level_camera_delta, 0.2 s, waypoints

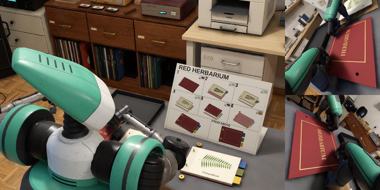R -212 1127 1377, -3 99 12, -46 -11 88, 29, tips 16 16 107, 16 78 107, 6 44 74, -10 40 66, -22 39 59. L -362 1126 1457, 12 99 4, -98 12 -14, 29, tips 15 -16 107, 16 -78 107, 6 -43 74, -10 -40 66, -21 -39 59. Base. Camera 1131, -4 56 83, 100 7 0

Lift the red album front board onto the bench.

R490502502501501501485t505502496i499500501m500500500r500500500l500500500 L510506496499499499485t507498497i499500500m500500500r500500500l500500500 B500500500
